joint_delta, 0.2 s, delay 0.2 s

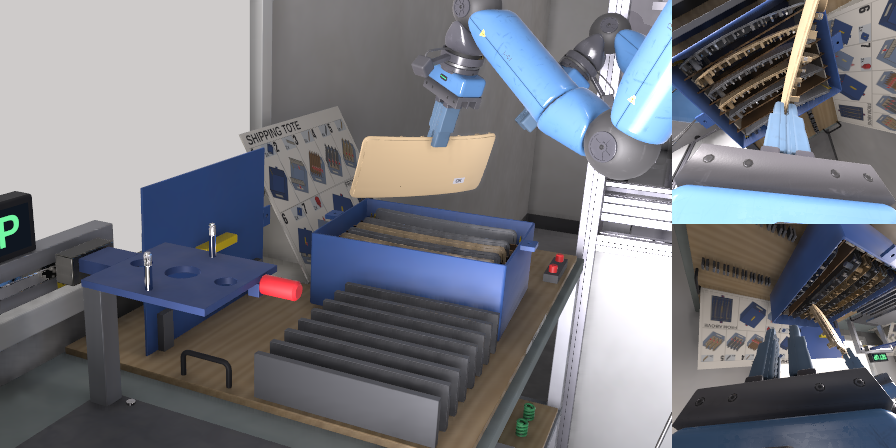R joints 3 7 116 33 -95 -45, 538 -121 307, 41 52 -75, -79 61 0, 16. L joints -9 18 110 0 -112 -100, 556 144 304, 27 -3 -96, 91 -31 27, 3. Torso joints 825. Base. Camera -178 1218 549, 64 -71 -30, -74 -67 3

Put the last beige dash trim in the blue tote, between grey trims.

L456577383502479175497 B500500500
